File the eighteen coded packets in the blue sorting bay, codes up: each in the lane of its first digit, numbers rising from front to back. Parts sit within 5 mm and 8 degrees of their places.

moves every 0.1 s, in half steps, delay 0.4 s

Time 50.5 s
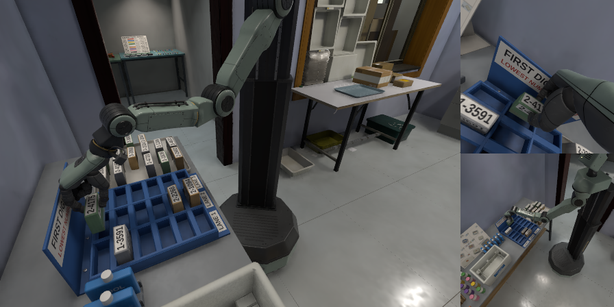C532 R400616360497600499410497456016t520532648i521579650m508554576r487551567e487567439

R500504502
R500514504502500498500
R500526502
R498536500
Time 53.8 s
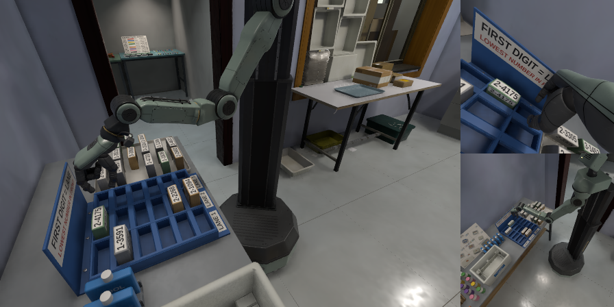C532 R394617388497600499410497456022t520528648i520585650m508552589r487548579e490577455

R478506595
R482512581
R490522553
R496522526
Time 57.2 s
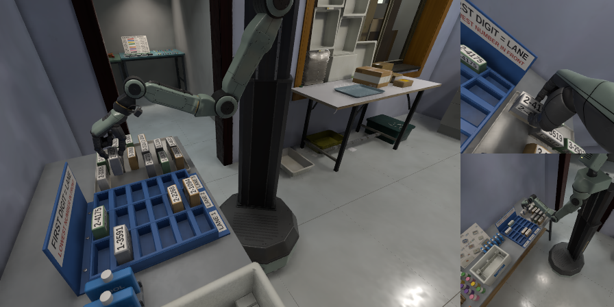C532 R388608420497600498411496454015t519532649i521579650m508552581r487549572e490581468

R546498401
R548500401r500501499
R548500401500502500500
R546506403
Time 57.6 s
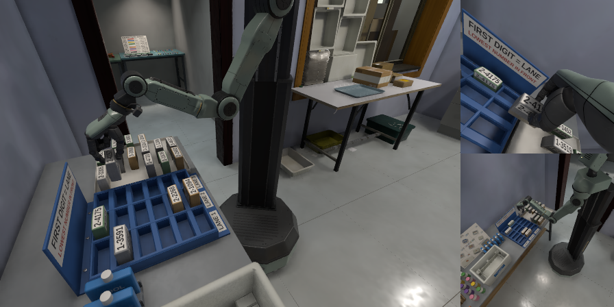C532 R398604399497600499411496455015t520532648i521580650m508553576r487550569e493580459

R536528421
R527546444
R514546471
R505536492498500500500
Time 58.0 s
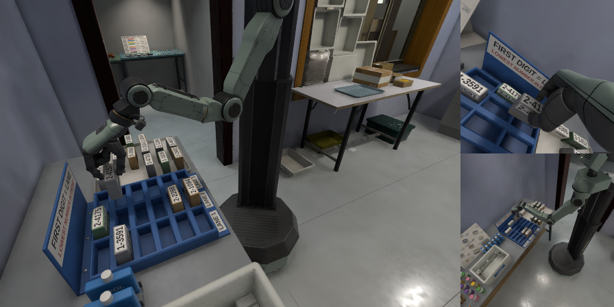C532 R408604378497600499410497456015t520532648i521580650m508553576r487551567e495577449

R500520502
hold
R500498500
hold
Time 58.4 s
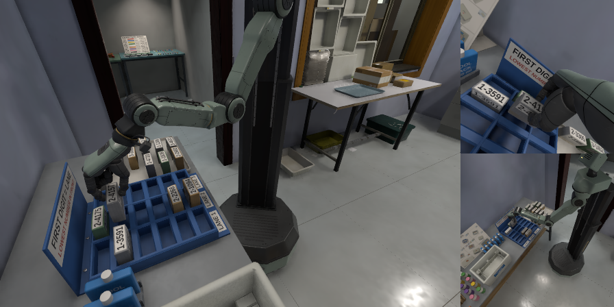C532 R412613367497600499410497456015t520532648i521580650m508553576r487551567e497577446

hold
hold
R500506502
R502514502500502500500
R502526500
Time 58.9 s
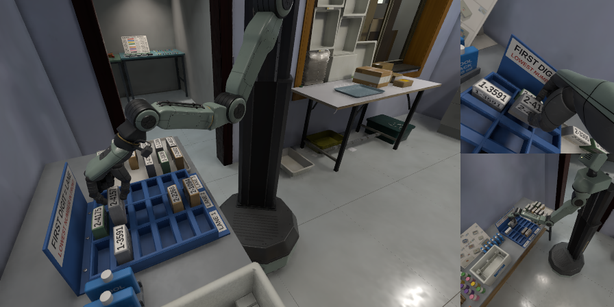C532 R412615367497600499410497456015t520532648i521580650m508553576r487551567e497577446

R500536500
R500542500
R500542500
R502534500
R502522500
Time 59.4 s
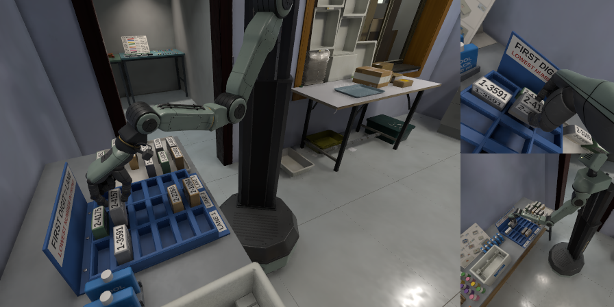C532 R413618367497600499410497457015t520532648i521580650m508553576r487551567e498577447

R502512500
R500502500
hold
hold
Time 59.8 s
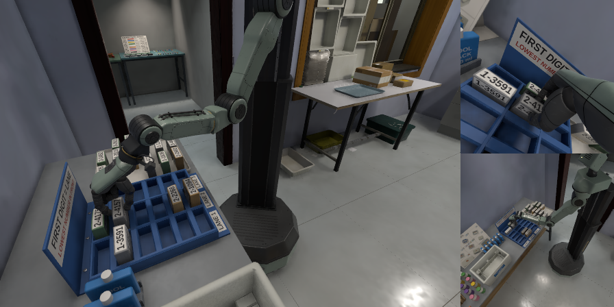C532 R412627367497600499410497457015t520532648i521580650m508553576r487551567e498578447

Rt501511498i501489498
Rt500504499i500496499
Rt500499500i500500499
Ri500501500
Rt500499500
Ri500501500
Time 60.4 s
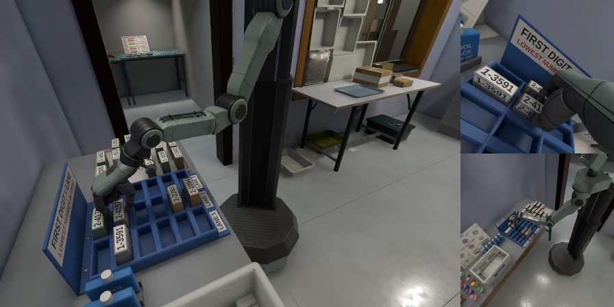C532 R413628367497600499410497457016t520532648i520580650m508553576r487551567e499578448

Rt500497500i500502500
hold
Rt500499500i500502500m500500501r500499501
Rm500499507r500498506
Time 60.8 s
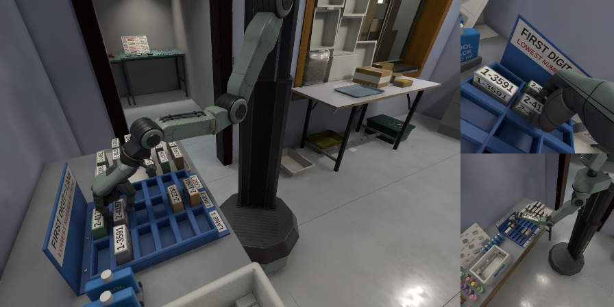C532 R413628367497600499410497457018t520530648i520582650m508553576r487551567e499578448

R500498500
R500482500m500499506r500499505
R498462504
R484444521500500502500m500500503r500500503
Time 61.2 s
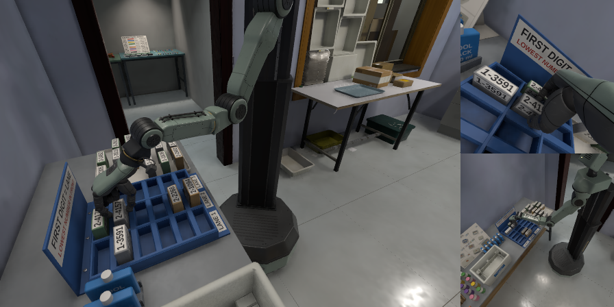C532 R413628367497600499410497457021t519528648i520584650m508553578r487550570e499578448

R469442542t500499500m500500503r500500504
R451464564498500502500
R438488579498498504500m500500503r500499503
R433500585498498504500
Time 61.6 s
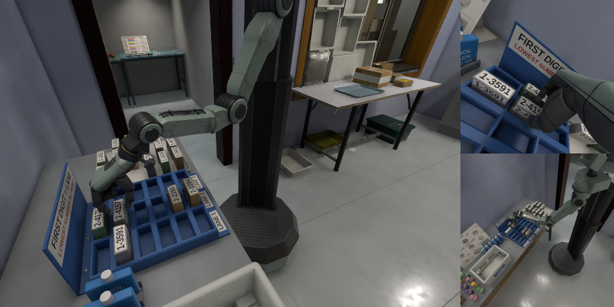C532 R411621369496600498410496457021t519528648i520585650m508552584r487549575e498578448

R433500585498498506500m500501502r500500501
R435500585498500506500m500501502
R435500585498500506500
R435500585498500506500
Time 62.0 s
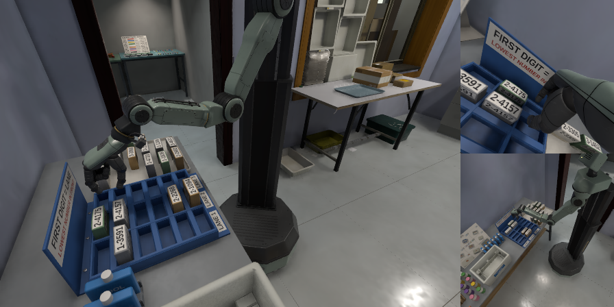C532 R401616383494600497410493456022t519527648i520585650m508552588r487548579e495579453

R435502583498500506500
R442512576
R453522562500500502500
R471526538
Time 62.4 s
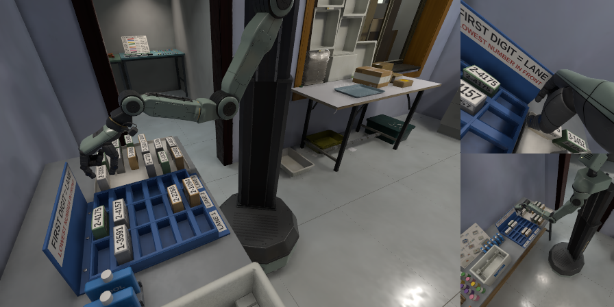C532 R386616401490599495411489455022t519527648i520585650m508553590r487549579e491580461

R487526517500500502500
R498516504
R502506500
hold
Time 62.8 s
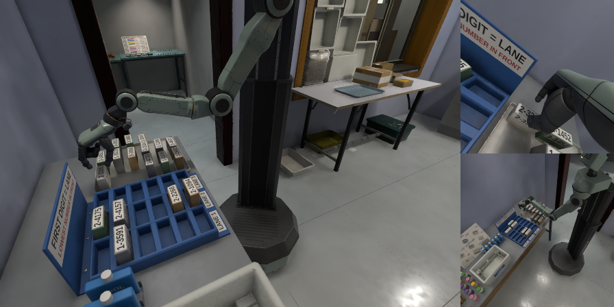C532 R374619417488599494411487455022t519527648i520585650m508553590r487549579e486579468

hold
R500510500500498500500
R500520500
R500530500500498500500
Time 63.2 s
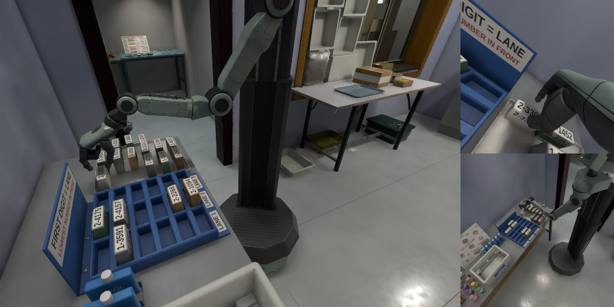C532 R373622418488599494412486455022t519527648i520585650m508553590r487549579e485579469

R500534500
R500528500
R502518500500500502500
R502510500
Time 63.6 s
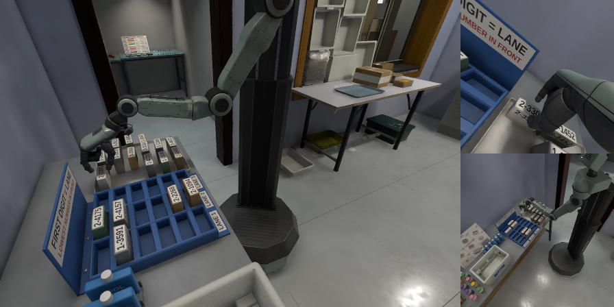C532 R373626418488599494412486454022t519527648i520585650m508553590r487549579e485579469

hold
hold
hold
Rt500501500i500498500
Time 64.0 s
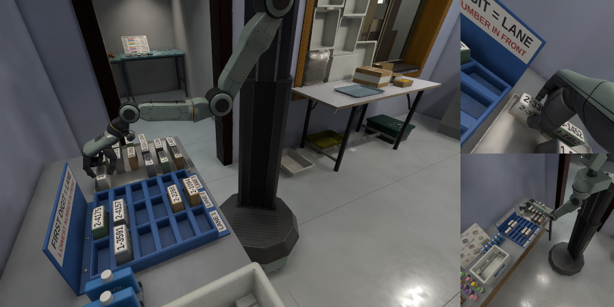C532 R374631418487599494412486454022t519527648i520585650m508553590r487549579e486579469

Rt500504500i500495500
Ri500495500
Rt500504500i500494500
Rt500501500i500497499
Rt500507499i501492498m500500498r500500498
Rt501513497i502487496m500499496r500500496
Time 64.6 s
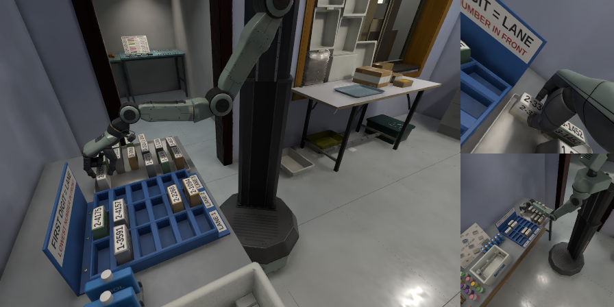C532 R373631418487599494412486454018t520530648i520582650m508553590r487549579e486579469

Rt501515496i502486496
Rt501516496i502485496m500500496r500500497
Rm500500496r500500497
R500500500m500500496r500500497
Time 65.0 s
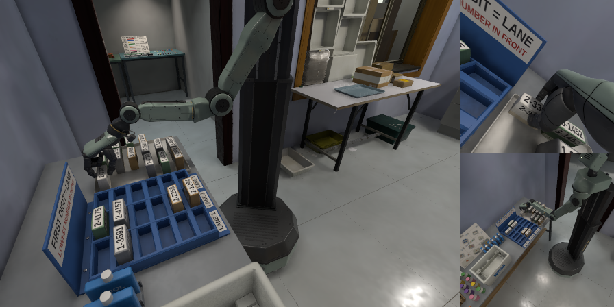C532 R373631418487599494412486454017t519530649i520579650m508553589r487549578e486579469

Rm500500496r500501497
R500498500m500500496r500501497
R500482500
R500462500m500500497r500501497
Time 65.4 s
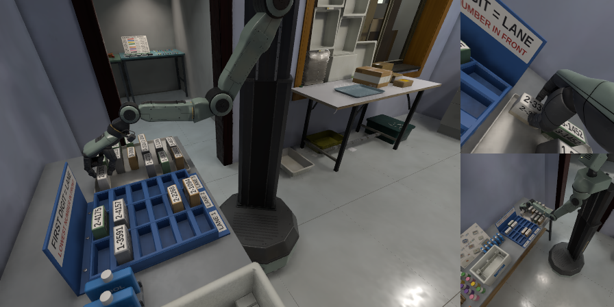C532 R373631418487599494412486454015t519531648i520579650m508552583r487549573e486579469

R500432498
R504410496m500501498r500501498
R517408485
R536420471502500498500
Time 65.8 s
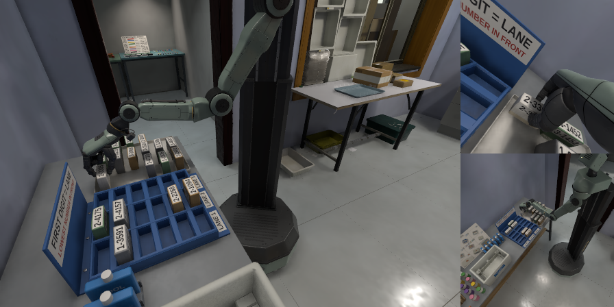C532 R373627418487599493412486454015t519531648i520579650m509552578r487550570e486579469

R558450450
R575480438500502498500
R582496432500502498500
R582498432
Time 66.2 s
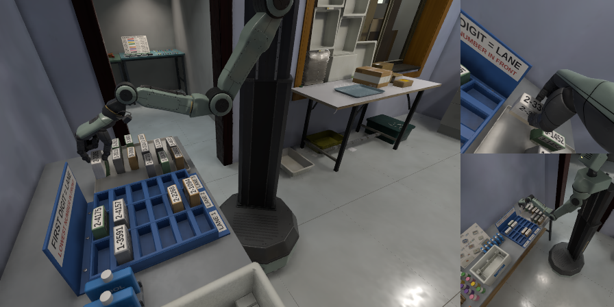C532 R377608415487599494412485454016t519531648i520579650m509553576r487551568e486579467

R580500432502500498500
R580502432502502496500
R580500432
R582500432
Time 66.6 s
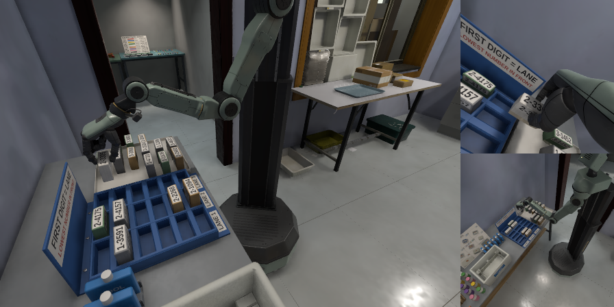C532 R394605400487599494412486455016t519531648i520579650m509553576r487551568e495582463

R579502434
R575510438500500498500
R560532451
R541550467
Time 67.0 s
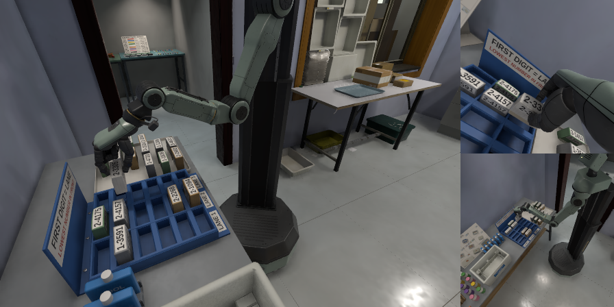C532 R412606385488599495411487456016t519531648i520579650m509553576r487551568e503584458

R519548483
R506532494
R502516500
hold
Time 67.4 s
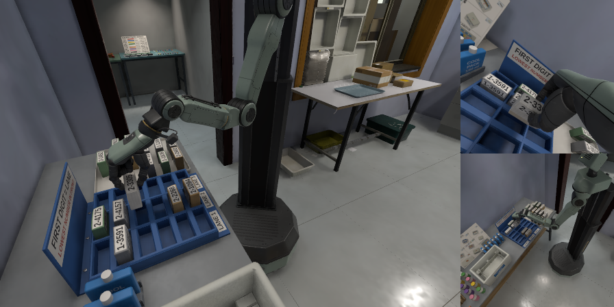C532 R425612374489599496411488456016t519531648i520579650m509553576r487551568e509586456

R500500500
Rt503515497i502486497m500501499r500501499
R500500500500502500500
R498504500
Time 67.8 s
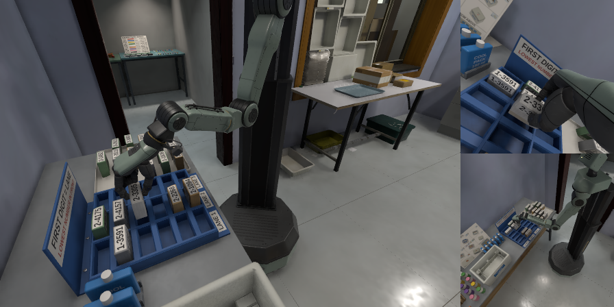C532 R426617373489599495411488456016t519531648i520579650m509553576r487551568e510586457

R496512500500504498500
R498524502
R500534500
R502542500
R500540500
